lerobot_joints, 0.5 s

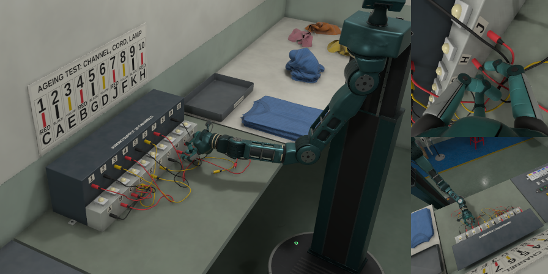R joints 60 19 77 101 25 78, 312 -573 836, 9 -76 -64, -7 64 -77, 29, tips 0 30 105, 17 10 151, -17 10 151. Torso joints 617. Base. Camera 1710 464 2009, -70 -47 -53, -57 82 3
{"j1.pos": 59.6, "j2.pos": 18.9, "j3.pos": 76.5, "j4.pos": 101.4, "j5.pos": 24.5, "j6.pos": 77.8, "grip.pos": 20, "thumb_x.pos": 0.0, "thumb_y.pos": 29.6, "thumb_z.pos": 104.5, "index_x.pos": 17.2, "index_y.pos": 9.9, "index_z.pos": 150.9, "middle_x.pos": -17.1, "middle_y.pos": 9.9, "middle_z.pos": 150.5, "t1.pos": 617.1, "forward.pos": 0.0, "left.pos": 0.0, "turn_left.pos": 0.0}

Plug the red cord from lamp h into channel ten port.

{"j1.pos": 59.6, "j2.pos": 18.0, "j3.pos": 81.4, "j4.pos": 108.8, "j5.pos": 24.9, "j6.pos": 69.5, "grip.pos": 19, "thumb_x.pos": 0.0, "thumb_y.pos": 29.6, "thumb_z.pos": 106.7, "index_x.pos": 15.5, "index_y.pos": 9.2, "index_z.pos": 151.6, "middle_x.pos": -15.6, "middle_y.pos": 9.2, "middle_z.pos": 152.1, "t1.pos": 617.0, "forward.pos": 0.0, "left.pos": 0.0, "turn_left.pos": 0.0}
